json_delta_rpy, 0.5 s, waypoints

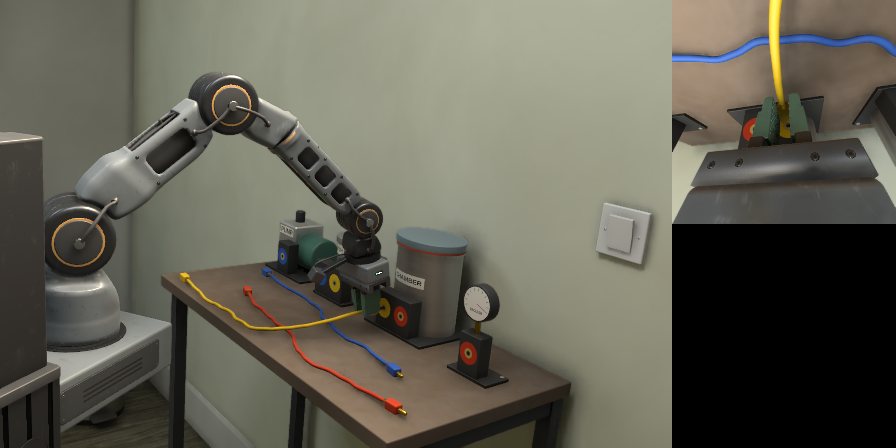R 467 -360 58, 17 -11 -98, 54 84 0, 15. Base. Camera -789 -758 530, 91 35 -23, 37 -93 8

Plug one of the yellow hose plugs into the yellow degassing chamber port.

{"arm": {"position": {"x": 19.1, "y": -13.9, "z": -0.5}, "rotation": {"roll": -0.3, "pitch": -0.5, "yaw": 0.0}, "grip": 0.00}, "base": {"forward": -0.2, "left": 0.0, "turn_left": 0.0}}
